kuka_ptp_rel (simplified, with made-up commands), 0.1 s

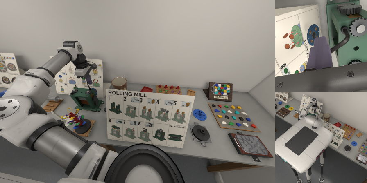R joints -82 105 89 77 75 95 87, 677 402 1056, 0 -1 -100, -99 -13 0, 0. Torso joints 665. Base. Head 9 46. Camera 251 12 1458, 69 10 -72, 15 -99 0

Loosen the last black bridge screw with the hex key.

PTP_REL {A1 -2.61, A2 0.14, A3 -0.28, A4 1.62, A5 0.12, A6 0.18, A7 1.82}
